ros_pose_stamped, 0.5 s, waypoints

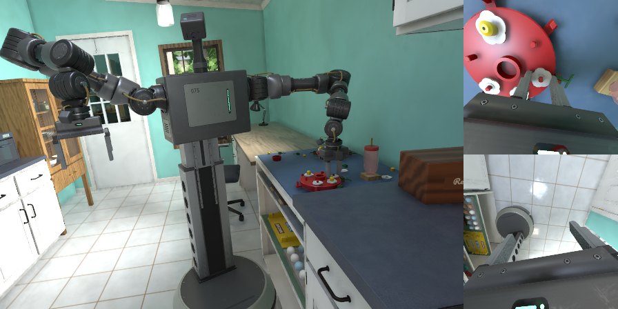R 316 -470 309, 0 0 -100, 0 -100 0, 110. L 354 444 60, 0 0 -100, 28 96 0, 37. Base. Camera 1171 -406 481, -88 40 -25, 44 89 -10
right_pose: {position: {x: 0.3159, y: -0.4705, z: 0.3092}, orientation: {x: -1.000, y: 0.000, z: 0.000, w: 0.000}}
right_gripper: {position: 0.1100}
left_pose: {position: {x: 0.3542, y: 0.4444, z: 0.0597}, orientation: {x: -0.141, y: -0.990, z: -0.001, w: 0.001}}
left_gripper: {position: 0.0366}
base: {forward: 0.0000, left: 0.0000, turn_left: 0.000}

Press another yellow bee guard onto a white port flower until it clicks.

right_pose: {position: {x: 0.3160, y: -0.4706, z: 0.3091}, orientation: {x: -1.000, y: 0.000, z: 0.000, w: 0.000}}
left_pose: {position: {x: 0.3537, y: 0.4452, z: 0.0684}, orientation: {x: -0.132, y: -0.991, z: -0.002, w: 0.001}}
left_gripper: {position: 0.0476}
